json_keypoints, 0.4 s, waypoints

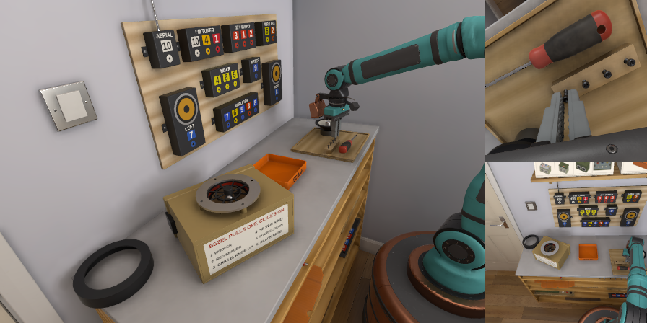R 500 -223 875, 0 0 -100, 42 91 0, 7. Camera 377 824 1301, 43 -78 -46, -90 -43 -10
{"arm": {"points": [500.2, -223.3, 995.2, 494.3, -235.6, 875.2, 506.0, -210.8, 875.2]}}

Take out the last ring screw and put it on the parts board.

{"arm": {"points": [500.1, -223.0, 988.0, 496.1, -232.3, 868.0, 504.5, -213.8, 868.1]}}
